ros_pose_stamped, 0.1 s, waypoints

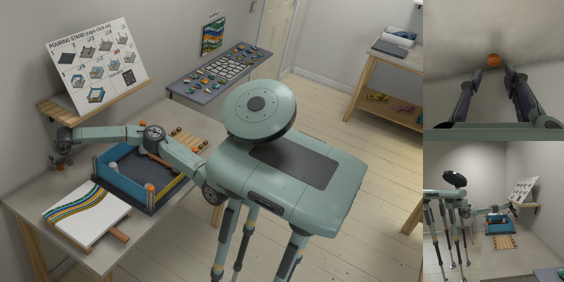R 969 188 876, 46 -12 -88, 26 97 0, 46. Base. Camera -204 955 2085, 36 -70 -62, -84 -54 11
pose: {position: {x: 0.9687, y: 0.1877, z: 0.8765}, orientation: {x: 0.129, y: 0.960, z: -0.031, w: 0.246}}
gripper: {position: 0.0458}
base: {forward: 0.0000, left: 0.0000, turn_left: 0.000}

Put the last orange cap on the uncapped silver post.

pose: {position: {x: 0.9693, y: 0.1883, z: 0.8765}, orientation: {x: 0.129, y: 0.960, z: -0.031, w: 0.246}}
base: {forward: 0.0000, left: 0.0005, turn_left: 0.000}
